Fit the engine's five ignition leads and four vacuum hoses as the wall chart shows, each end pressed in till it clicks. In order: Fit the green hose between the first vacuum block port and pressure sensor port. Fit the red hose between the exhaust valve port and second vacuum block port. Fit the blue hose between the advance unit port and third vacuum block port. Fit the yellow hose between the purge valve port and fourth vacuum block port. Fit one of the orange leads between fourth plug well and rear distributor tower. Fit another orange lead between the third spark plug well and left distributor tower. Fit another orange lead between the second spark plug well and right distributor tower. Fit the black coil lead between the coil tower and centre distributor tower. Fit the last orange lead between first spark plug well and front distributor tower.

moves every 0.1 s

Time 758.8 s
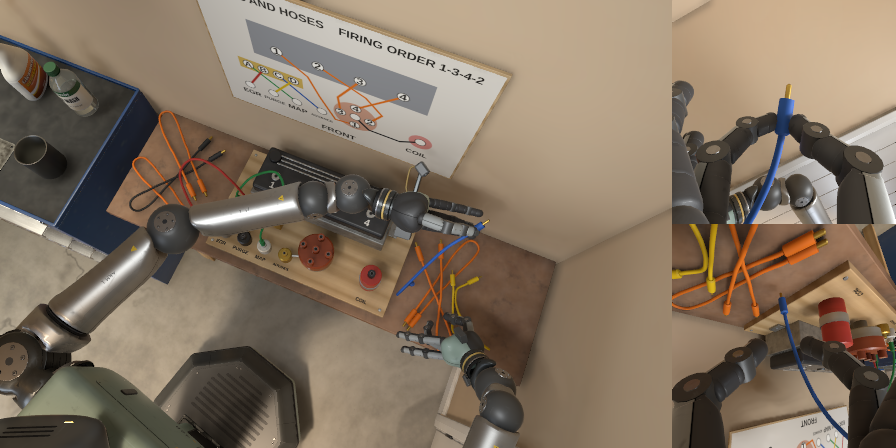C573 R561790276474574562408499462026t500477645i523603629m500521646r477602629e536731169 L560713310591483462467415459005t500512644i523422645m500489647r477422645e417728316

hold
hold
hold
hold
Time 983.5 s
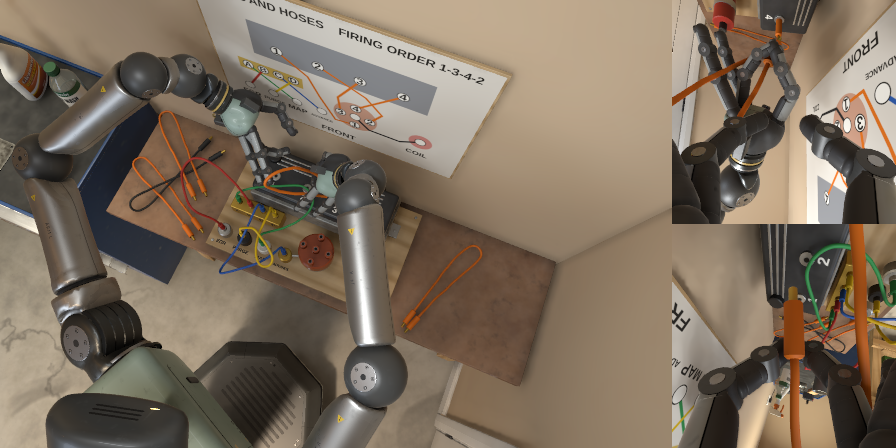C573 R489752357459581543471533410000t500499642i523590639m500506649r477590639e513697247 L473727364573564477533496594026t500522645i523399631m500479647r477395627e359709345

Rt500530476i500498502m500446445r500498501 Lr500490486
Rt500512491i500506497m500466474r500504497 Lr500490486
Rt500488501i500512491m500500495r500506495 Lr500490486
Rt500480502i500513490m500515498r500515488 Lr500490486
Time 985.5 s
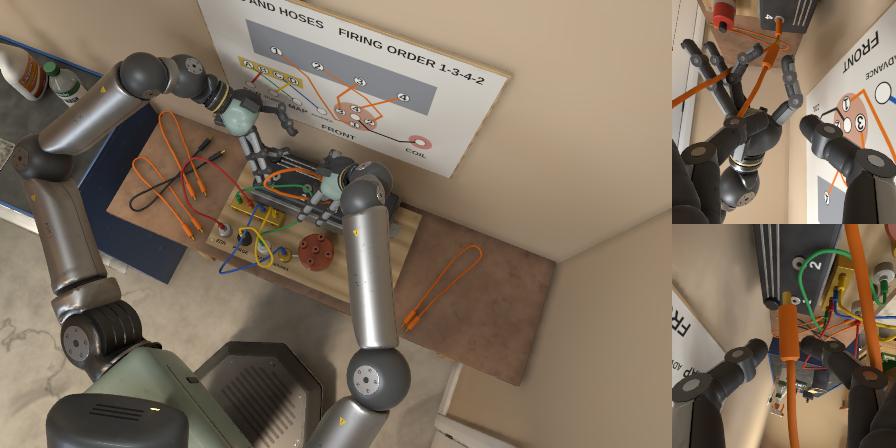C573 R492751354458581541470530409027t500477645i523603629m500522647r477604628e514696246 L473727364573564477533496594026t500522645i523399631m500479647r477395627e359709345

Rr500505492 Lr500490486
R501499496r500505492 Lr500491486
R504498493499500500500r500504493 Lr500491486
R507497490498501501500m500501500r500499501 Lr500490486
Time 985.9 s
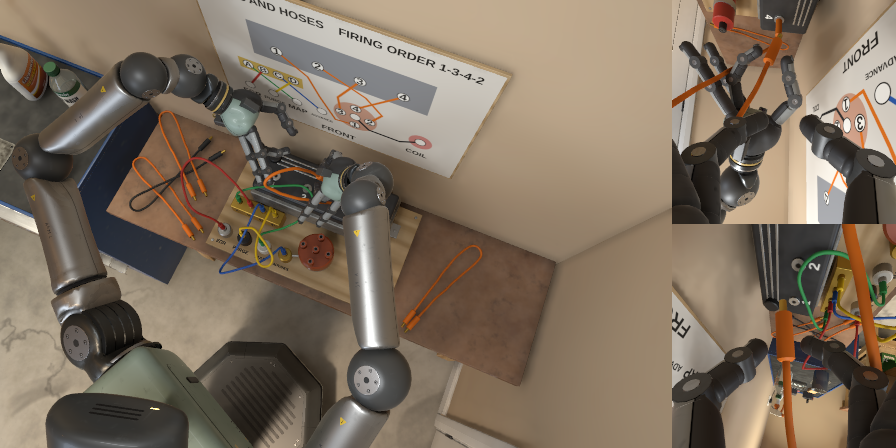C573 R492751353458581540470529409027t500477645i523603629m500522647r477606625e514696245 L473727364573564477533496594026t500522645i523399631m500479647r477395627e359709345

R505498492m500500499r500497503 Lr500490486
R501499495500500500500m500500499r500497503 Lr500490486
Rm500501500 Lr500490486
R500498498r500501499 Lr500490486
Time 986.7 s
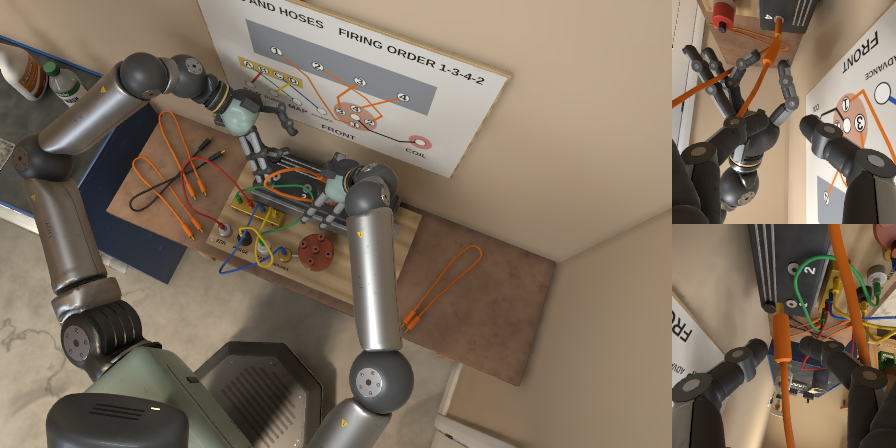C573 R494751352458582539469528409026t500477645i523603629m500521647r477602630e515696245 L473727364573564477533496594026t500522645i523399631m500479647r477395627e359709345

Rm500501500 Lr500490486
R500499497 Lr500490486
Rm500502500 Lr500490486
Lr500490486
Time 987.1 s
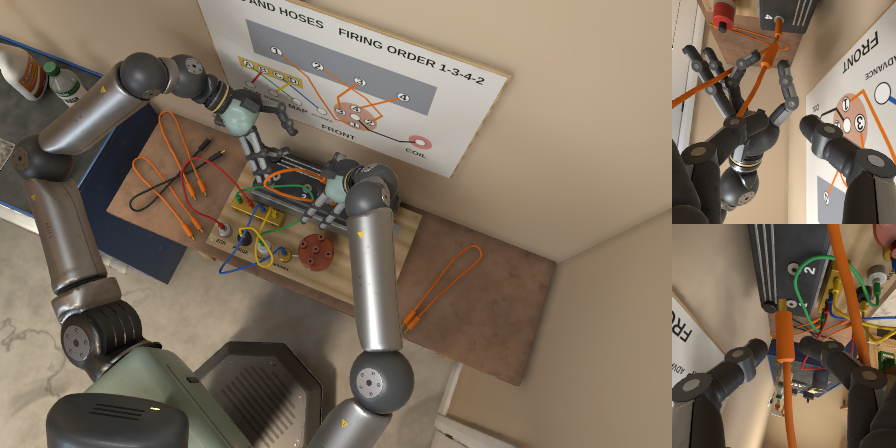C573 R494751352458582539469528409026t500477645i523603629m500520647r477602630e515696244 L473727364573564477533496594026t500522645i523399631m500479647r477395627e359709345

Lr500490486
Lr500490486
Rm500500501r500501499 Lr500490486
R500499495500500500500t500504500m500496500 Lr500490486
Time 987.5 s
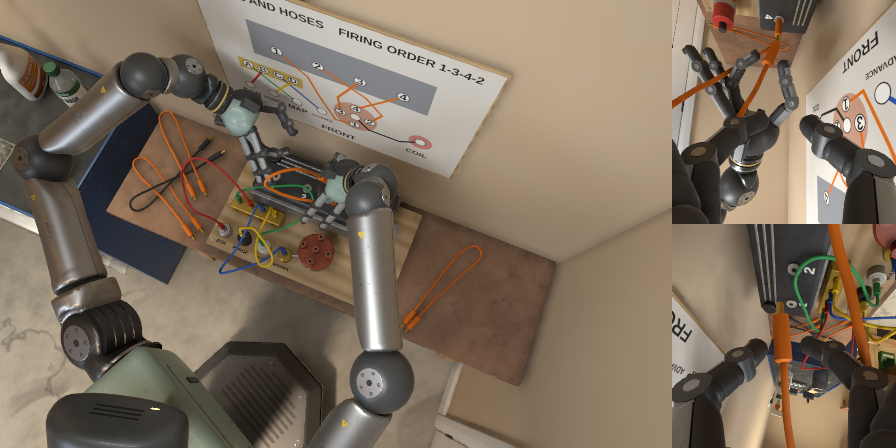C573 R494751352458582539469528409026t500477645i523603629m500521647r477602630e515696244 L473727364573564477533496594026t500522645i523399631m500479647r477395627e359709345

R500499493499500501500m500495500 Lr500490486
Rm500494499 Lr500490486
R500499496499500500500t500504500m500495500 Lr500490486
R499499497t500504500m500495500 Lr500491486
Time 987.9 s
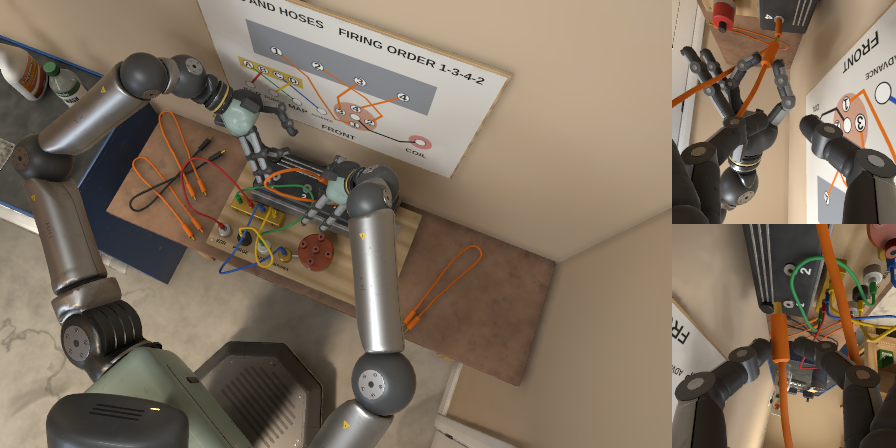C573 R494751351457582538468526409016t500481645i523603629m500514646r477601631e516696244 L473727364573564477533496594026t500522645i523399631m500479647r477395627e359709345

Rt500504500m500496500 Lr500491486
Rt500504500m500496500 Lr500491486
Rt500504499m500493498 Lr500490486
Rt500520491i500496504m500471484r500499501 Lr500490486
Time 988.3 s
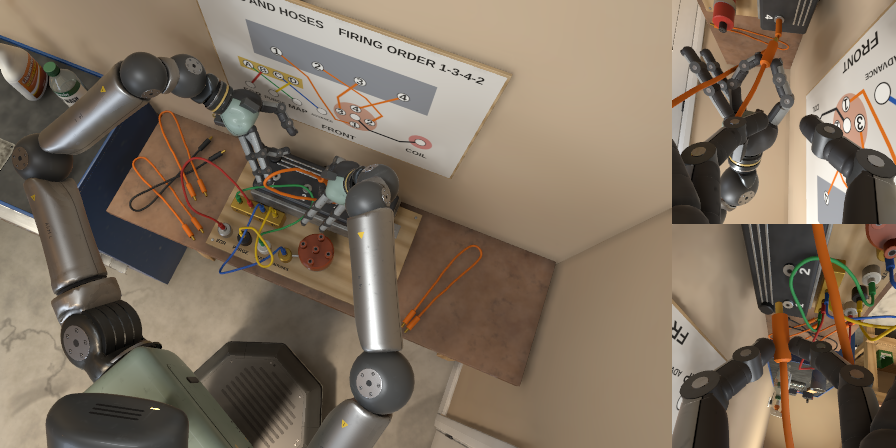C573 R494751351457582538469526409010t500483645i523603629m500511647r477601631e515695244 L473727364573564477533496594026t500522645i523399631m500479647r477395627e359709345

Rt500532481i500494505m500455465r500496503 Lr500491486
Rt500538475i500494505m500451455r500493505 Lr500491486
Rt500532479i500494505m500460464r500493506 Lr500491486
Rt500532479i500494505m500460464r500493505 Lr500491486
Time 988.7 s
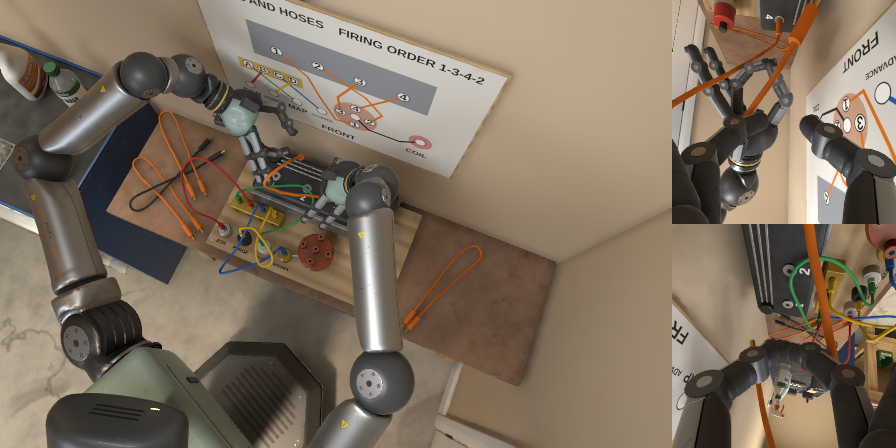C573 R494751351457582538469526409000t500490642i523597634m500501642r477595635e515695244 L473727364573564477533496594026t500522645i523399631m500479647r477395626e359709345

Rt500530480m500461466 Lr500491486
Rt500519489i500499500m500475482r500501499 Lr500491486
Rt500499499i500504497m500502499r500508494 Lr500491486
Rt500488503i500505496m500519504r500511491 Lr500491486
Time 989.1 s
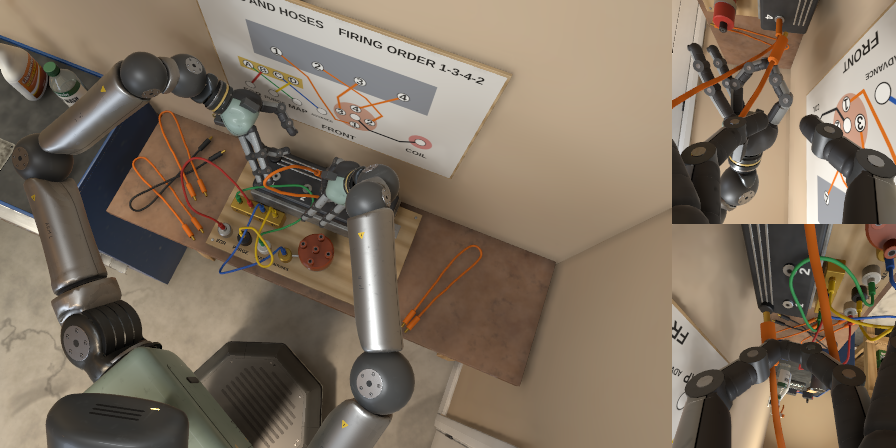C573 R494751351457582538469526409000t500490642i523592638m500502642r477593637e515695244 L473727364573564477533497594026t500522645i523399631m500479647r477395626e359709345

Rt500487503i500507495m500519504r500509493 Lr500491486
Ri500504497 Lr500491486
Ri500504497m500511502 Lr500491486
Ri500505495m500508501 Lr500491486
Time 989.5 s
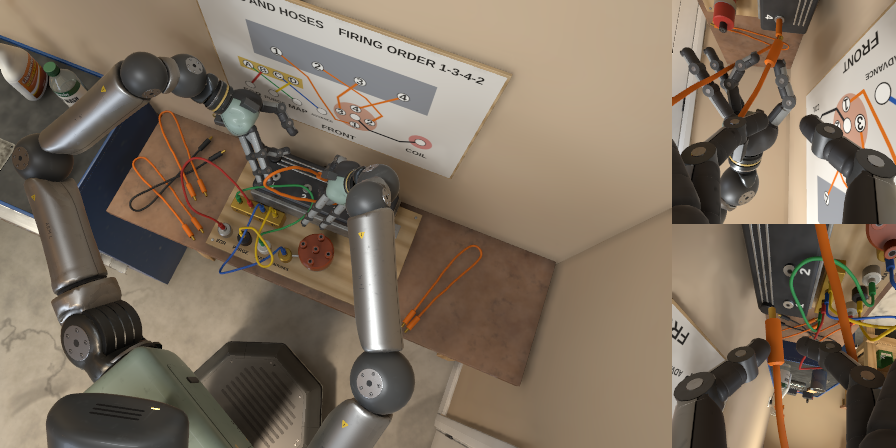C573 R494751351457582538469526409022t500479645i523598633m500519646r477603629e515695244 L473727364573564477533497594026t500522645i523399631m500479647r477395626e359709345

Lr500491486
Rm500505501 Lr500491486
Ri500502498 Lr500491486
Lr500491486
Ri500502498m500502501 Lr500491486
R498498499501500500500i500505496 Lr500491486
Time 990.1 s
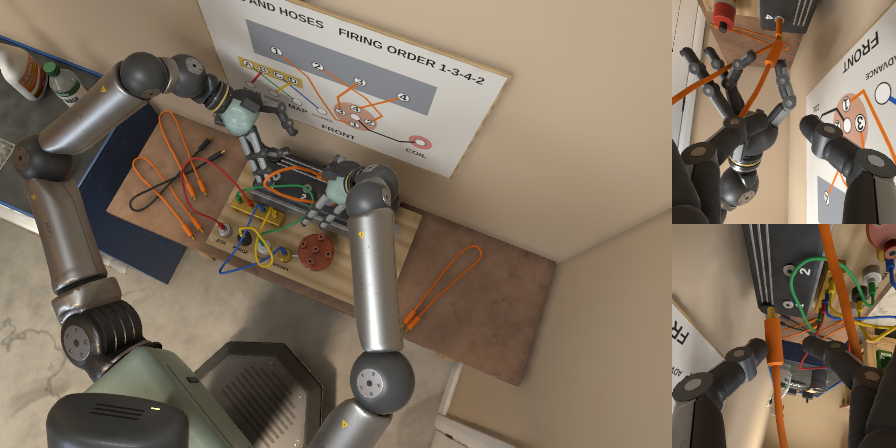C573 R494751351457582538469526409028t500477645i523597634m500523647r477602629e515695244 L473727364573564477533496594026t500522645i523399631m500479647r477395626e359709345

R495498504503500499500m500501500 Lr500491486
R492499507504499499500 Lr500491486
Rm500500499 Lr500491487
Ri500502498 Lr500491487
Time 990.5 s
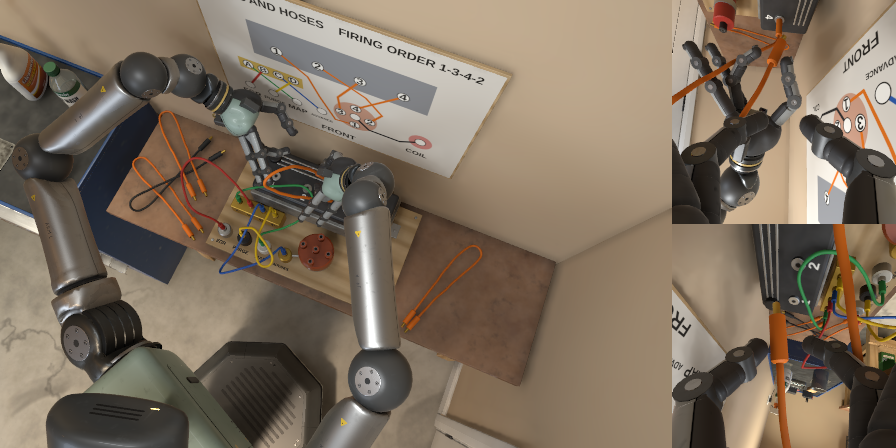C573 R492751354458581540470529409028t500477645i523601630m500523647r477602629e515696245 L473727364573564477533496594026t500522645i523399631m500479647r477394626e359709345

Rm500499500 Lr500491487
Lr500491487
Ri500502498 Lr500491487
R498499500501500499500i500503497 Lr500491487
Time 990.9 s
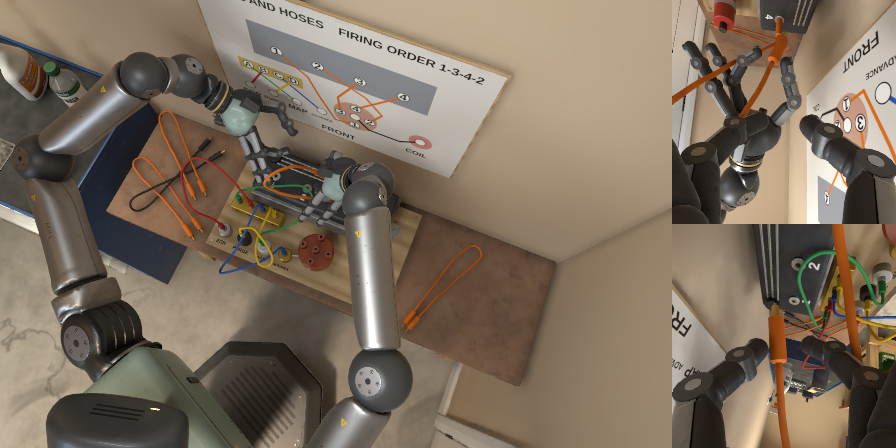C573 R492751354458581540470529409027t500477645i523600631m500522647r477602629e515696245 L473727364573564477533496594026t500522645i523399631m500479647r477394626e359709345

R495499503 Lr500491487
R495499503502500499500m500499500 Lr500491486
R496499501 Lr500491487
Lr500491486
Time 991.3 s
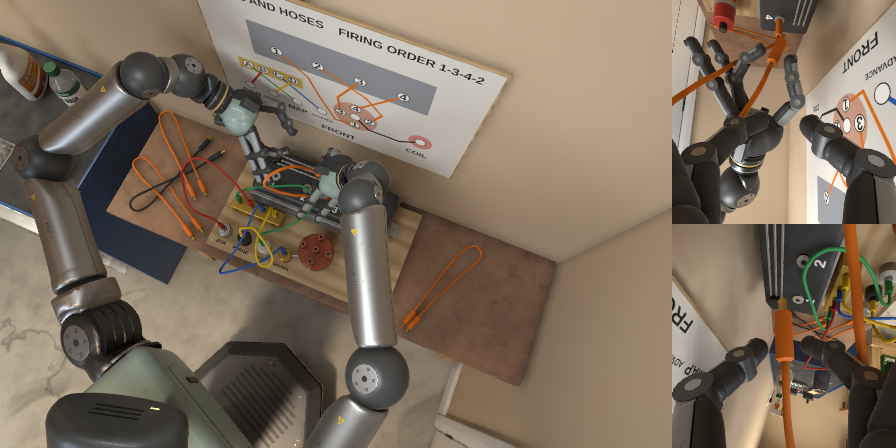C573 R491751355459581542470531410026t500477645i523601631m500521647r477602629e514696246 L473727364573564477533496594026t500522645i523399631m500479647r477394626e359709345

Lr500491487
Lr500491487
Rt500503500i500502498m500497500 Lr500491487
Rt500506500m500495500 Lr500491487
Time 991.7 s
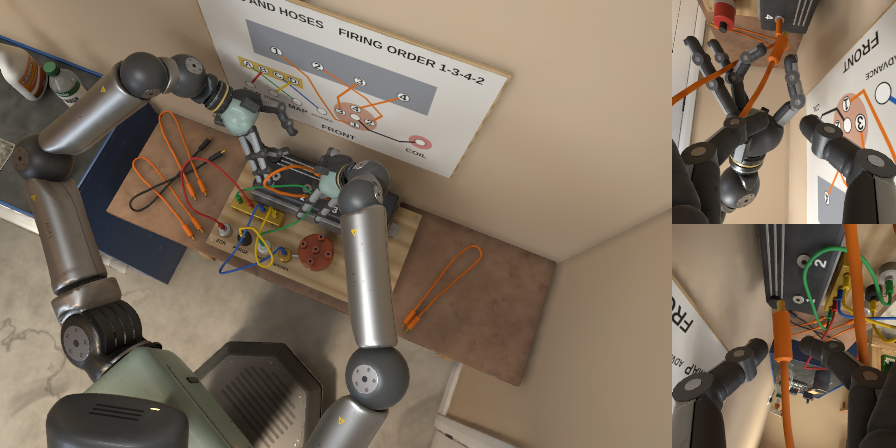C573 R491751355459581542470532410025t500478645i523601631m500520647r477602629e514696246 L473727364573564477533496594026t500522645i523399631m500479647r477394626e359709345

Rm500495500 Lr500491487
Rt500506500m500495500 Lr500491487
Rt500506500m500495500 Lr500491487
Rt500506500m500495500 Lr500491487
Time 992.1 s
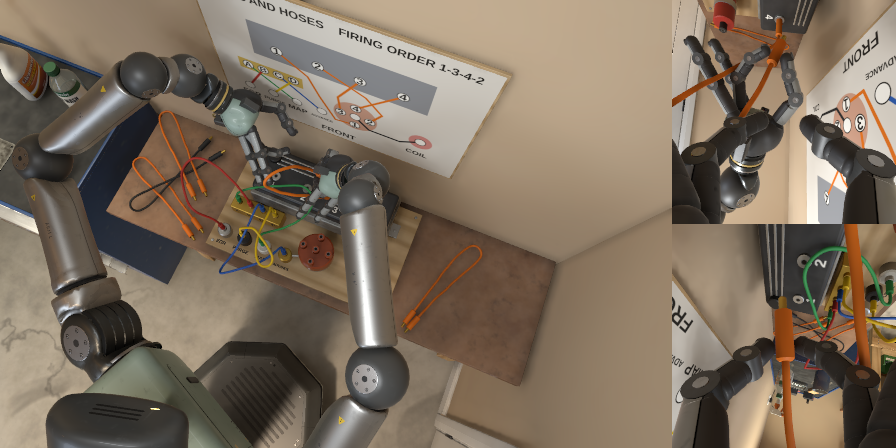C573 R491751356459581542470532410013t500484645i523600632m500515647r477602629e514696246 L473727364573564477533496594026t500522645i523399631m500479647r477394626e359709345

Rt500506500m500495500 Lr500491487
Rt500510496i500502498m500485494 Lr500491487
Rt500522489i500499501m500467482r500497503 Lr500491487
Rt500532480i500496503m500454466r500493505 Lr500491487
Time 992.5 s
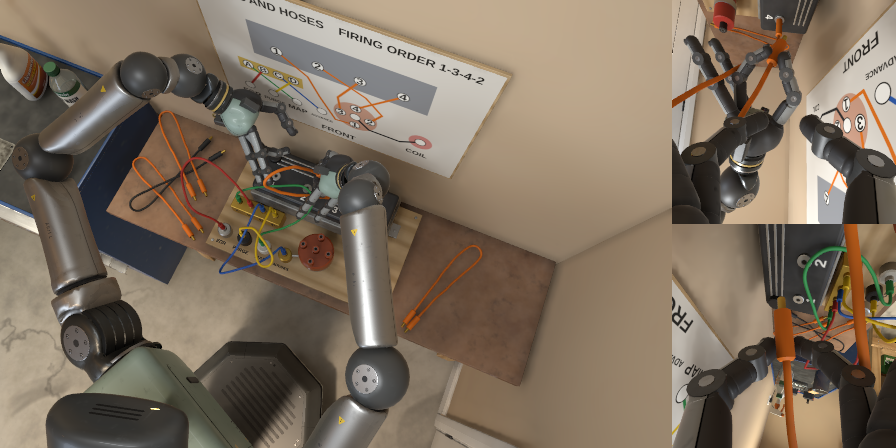C573 R491751356459581542470532410007t500488645i523599632m500512647r477602630e514696246 L473727364573564477533496594026t500522645i523399631m500479647r477394626e359709345

Rt500533478i500494505m500453463r500492506 Lr500491487
Ri500493505m500453463r500494505 Lr500491487
Ri500493505m500453462r500493505 Lr500491487
Rt500529479m500458463r500493504 Lr500491487
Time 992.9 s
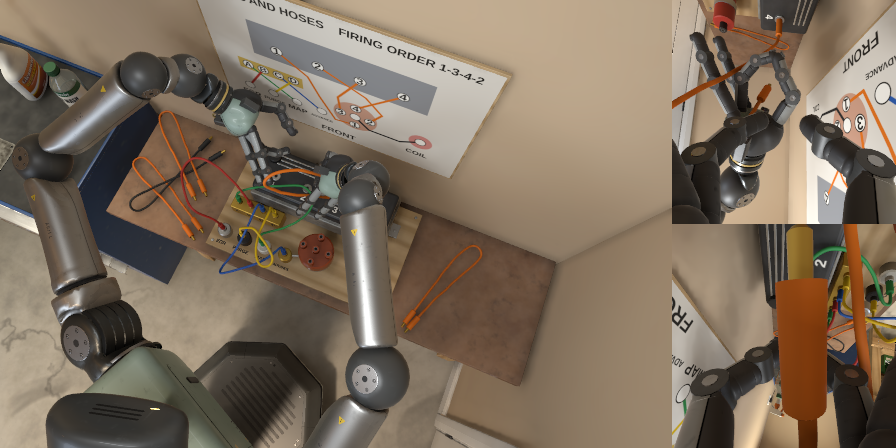C573 R491751356459581542470532410000t500495642i523592638m500504643r477594636e514696246 L473727364573564477533497594026t500522645i523399631m500479647r477394626e359709345

Rt500493503i500499501m500506503r500498501 Lr500491487
Rt500497503i500512490m500502503r500512491 Lr500491487
Rt500498503m500500502 Lr500491487
Rt500501502m500498501 Lr500491487
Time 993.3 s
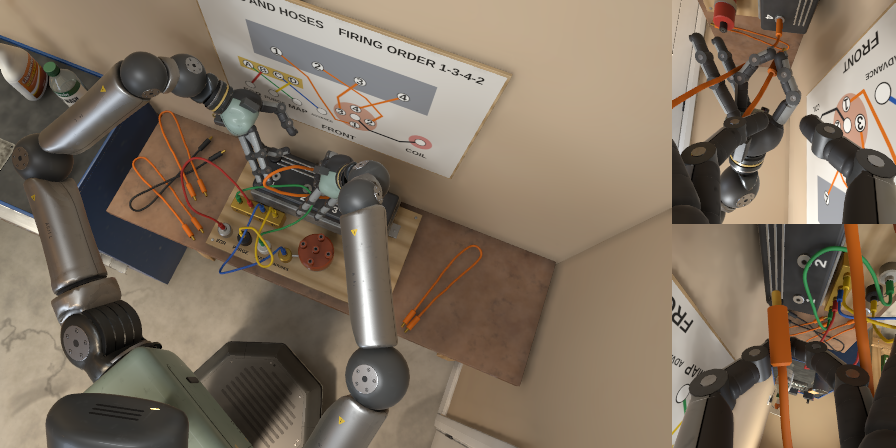C573 R491751356459581542470532410000t500491644i523596635m500507646r477599632e514696246 L473727364573564477533497594026t500522645i523399631m500479647r477394626e359709345

Rt500503501m500496500 Lr500491487
Rt500504500m500495500 Lr500491487
Rt500501500m500499500 Lr500491487
R500498497t500496499m500504499 Lr500491487
R501498496t500492500m500507499 Lr500491487
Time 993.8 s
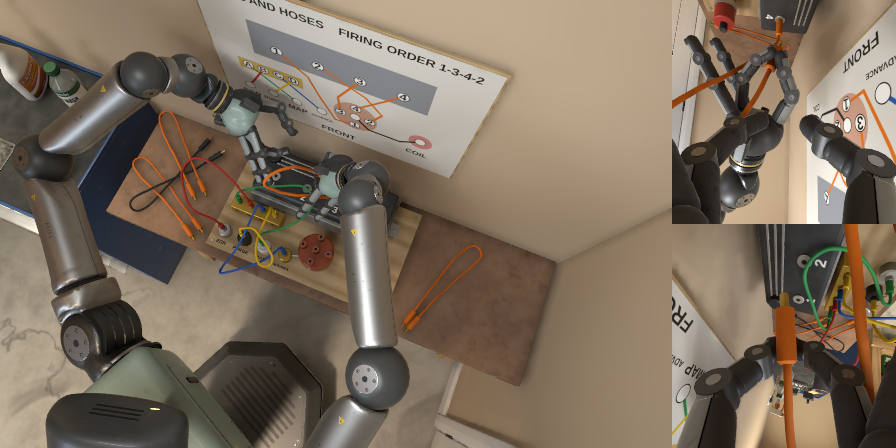C573 R491751355459581542470532410000t500491645i523598633m500507648r477602630e514696246 L473727364573564477533497594026t500522645i523399631m500479647r477394626e359709345

R502498495t500490499m500510499 Lr500491487
R502498495t500492500m500508500 Lr500491487
Lr500491487
Lr500491487
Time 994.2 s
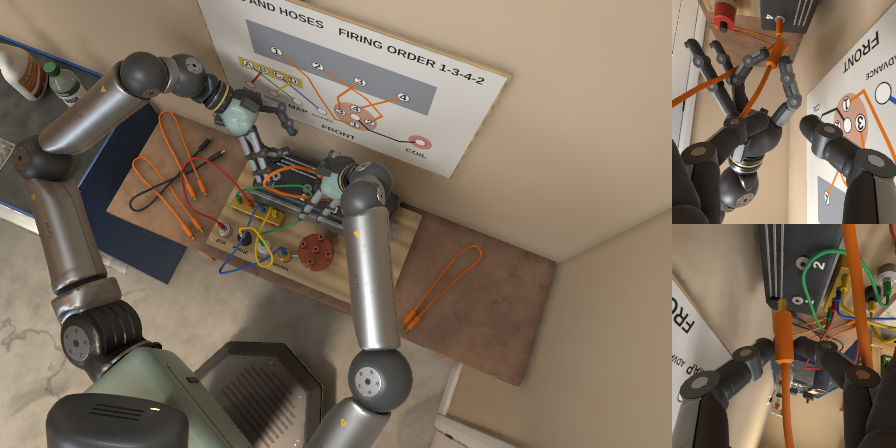C573 R492750355459581542470532410016t500483645i523598633m500516647r477602630e515696245 L473727364573564477533497594026t500522645i523399631m500479647r477394626e359709345

Lr500491487
Rm500501500 Lr500491487
Lr500491487
Lr500491487
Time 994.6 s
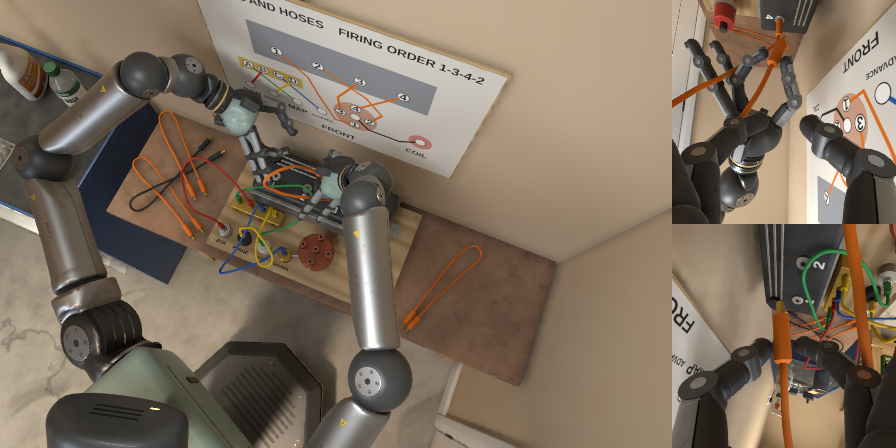C573 R492750355459581542470532410017t500482645i523598633m500517647r477602630e515696245 L473727364573564477533497594026t500522645i523399631m500479647r477394626e359709345

Rm500501500 Lr500491487
Lr500491487
Lr500491487
Lr500491487
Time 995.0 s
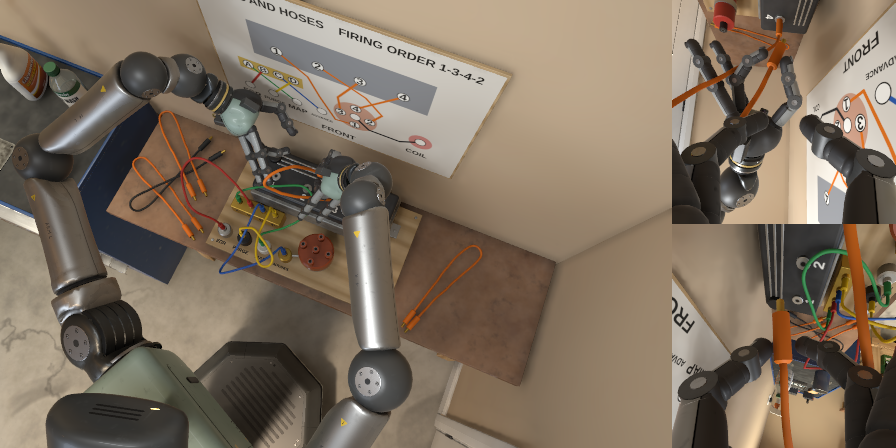C573 R492750355459581542470532410018t500482645i523598633m500517647r477602630e515696245 L473727364573564477533497594026t500522645i523399631m500479647r477394626e359709345

Rt500501500 Lr500491487
Rt500504500m500496500 Lr500491487
Rt500505500m500495500 Lr500491487
Rt500505500m500495500 Lr500491487
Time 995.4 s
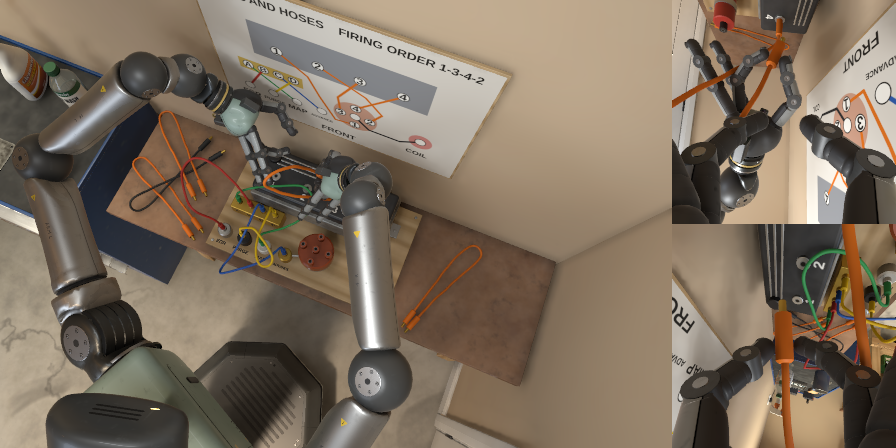C573 R492750355459581542470532410013t500484645i523598633m500515647r477602630e515696245 L473727364573564477533497594026t500522645i523399631m500479647r477394626e359709345

Rt500501500m500499500 Lr500491487
Rt500519491i500503497m500472486r500499501 Lr500491487
Rt500533479i500501500m500453465r500496504 Lr500491487
Rt500541469i500497502m500446448r500493506 Lr500491487
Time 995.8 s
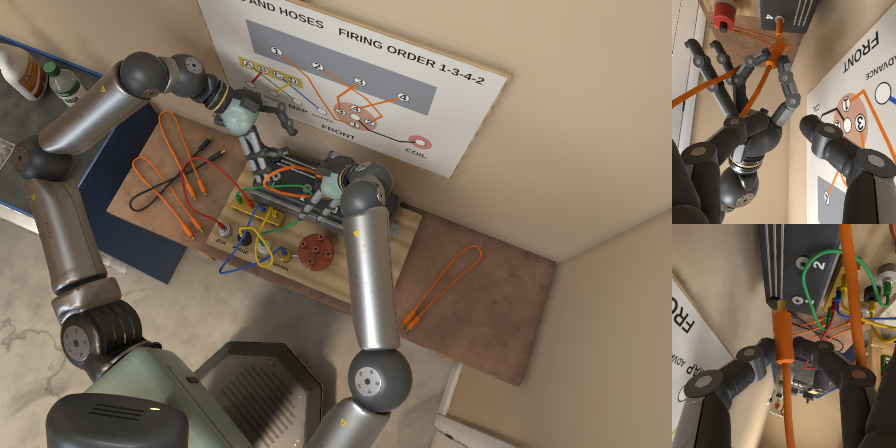C573 R492750355459581542470532410008t500487644i523597634m500512646r477601630e515696245 L473727364573564477533497594026t500522645i523399631m500479647r477394626e359709345

Ri500495504r500493506 Lr500491487
Rt500534477i500494505m500450458r500493505 Lr500491487
Rt500529483i500493505m500455467r500492506 Lr500491487
Rt500524487i500493504m500461474r500493505 Lr500491487
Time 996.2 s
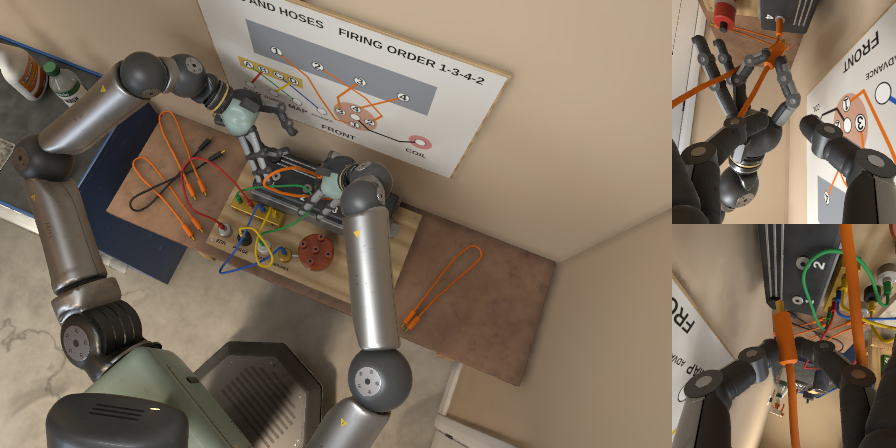C573 R492750355459581542470532410006t500489643i523592638m500513646r477593637e515696245 L473727364573564477533497594026t500522645i523399631m500479647r477394626e359709345

Rt500519492i500493504m500468482r500493504 Lr500491487
Rt500518492i500494503r500496503 Lr500491487
Ri500494503 Lr500491487
R500494496499502501500i500495503r500497502 L498497498502501499500r500491487
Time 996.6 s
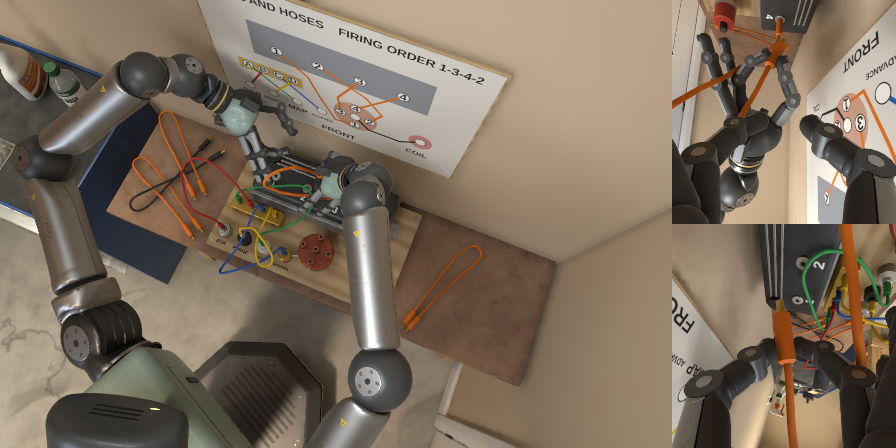C573 R492750355459581542470532410008t500488644i523584642m500513647r477587641e515696245 L473727364573564477533497594026t500522645i523399631m500479647r477394626e359709345

R501488495499505503500i500495502r500499500 L498497498506501497500r500491487
R501482492498507505500t500523488m500465478r500501499 L498496498511501495500r500491487
R501479489497509506500t500521490m500468481r500500499 L498496498515501494500r500492488
R500478486497511507500t500520490i500498501r500497501 L499496499517501493500r500495491
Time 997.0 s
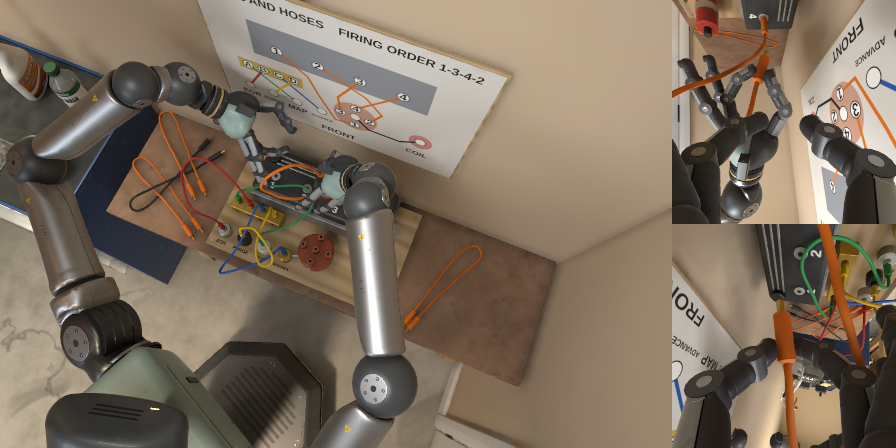C573 R492744352458579544460527412007t500488644i523579645m500513646r477587641e517694242 L473726364577562486533480592026t500522645i523399631m500479647r477390621e355712343

R501479483497512508500t500524487m500462476r500495502 L500497500519501492500r500497493
R500481480496512509500t500522488i500498501m500465478r500493503 L500497500520501492500r500505505
R499482476496512509500t500524487m500462476r500494503 L500497500520500492500r500508508
R497486473496512508500t500528483m500457469e523501476 L499497500519500492500r500507508
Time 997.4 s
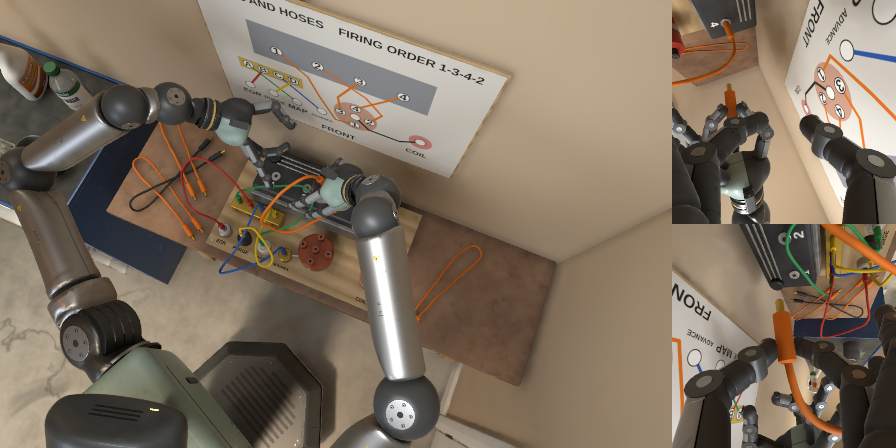C573 R492736345456576547442516420007t500488644i523577646m500513646r477580644e526694234 L473725365584554503529450582026t500522645i523399630m500479647r477394626e347717341

R496490472497512508500t500532480i500501500m500453463 L499497499519500492500
R495494472497512508500t500530482i500499500m500455467r500498501 L499497499519500492500r500499499
R496499472496512508500t500524487i500496501m500461475r500495502 L500498500519500492500r500500499
R497502472496512508500t500518491i500497501m500468482r500496501 L500498501517500493500
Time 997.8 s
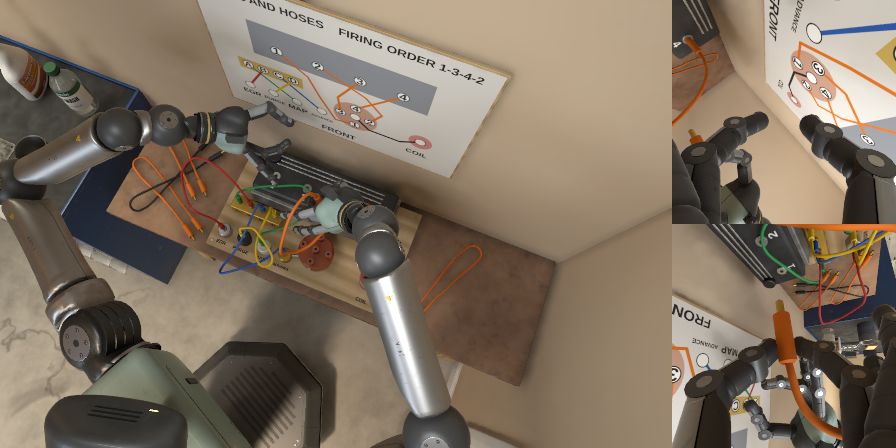C573 R491733333457574552427505432007t500488643i523576646m500513646r477577646e536697223 L473724366590541516522426564026t500522645i523399630m500479647r477398629e340722337

R496505472496512509500i500499500r500499500 L499498501515500493500
R496506475497511508500i500502499m500468482 L499498499511500495500
R496507479498508506500 L500499499508500497500r500500501
R498505486498505504500t500519491i500503499r500502499
